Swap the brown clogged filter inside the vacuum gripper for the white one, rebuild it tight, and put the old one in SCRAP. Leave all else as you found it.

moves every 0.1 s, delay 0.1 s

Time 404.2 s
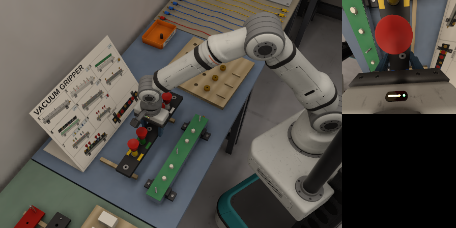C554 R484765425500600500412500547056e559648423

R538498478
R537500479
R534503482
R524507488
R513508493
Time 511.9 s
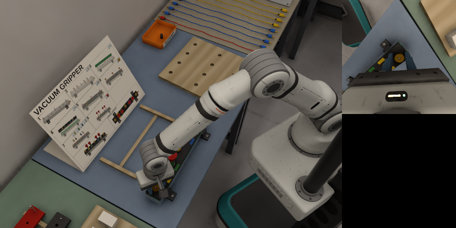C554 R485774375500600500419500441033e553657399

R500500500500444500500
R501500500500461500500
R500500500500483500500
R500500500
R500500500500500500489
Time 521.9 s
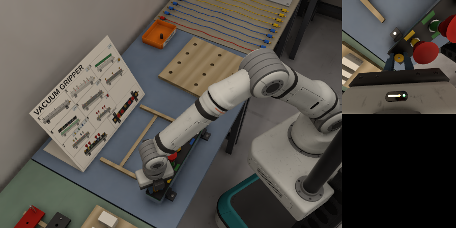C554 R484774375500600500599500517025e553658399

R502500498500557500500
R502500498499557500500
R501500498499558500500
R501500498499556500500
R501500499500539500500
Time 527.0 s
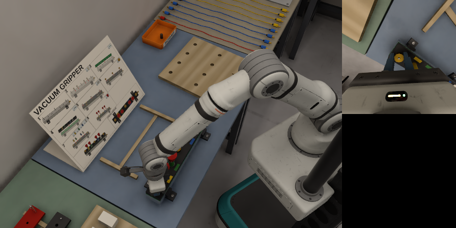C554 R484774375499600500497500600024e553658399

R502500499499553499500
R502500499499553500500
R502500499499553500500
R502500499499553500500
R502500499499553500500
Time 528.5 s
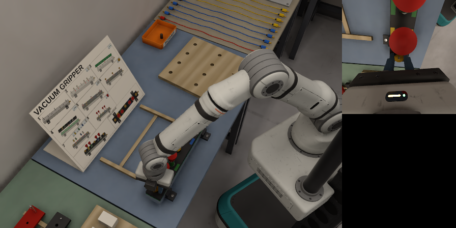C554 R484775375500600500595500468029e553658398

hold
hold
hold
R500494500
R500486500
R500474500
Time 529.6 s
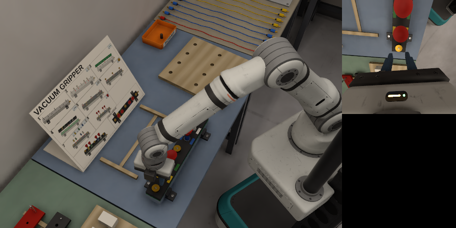C554 R485752375500600500594500467041e563648402

R520462507
R526473509
R523484508
R515491505
R507497502
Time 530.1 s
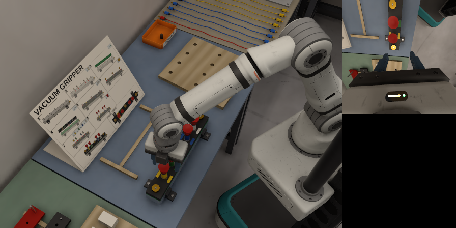C554 R495736379499600500594501467060e576639406

hold
hold
hold
hold
hold
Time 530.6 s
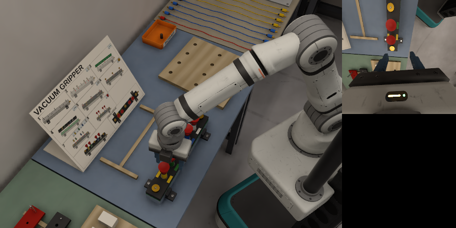C554 R496736379500600500594500467060e576639406

hold
hold
hold
hold
hold
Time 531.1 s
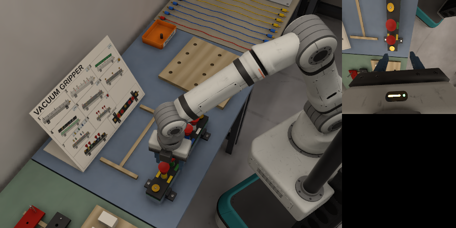C554 R496736379500600500594500467060e576639406

done
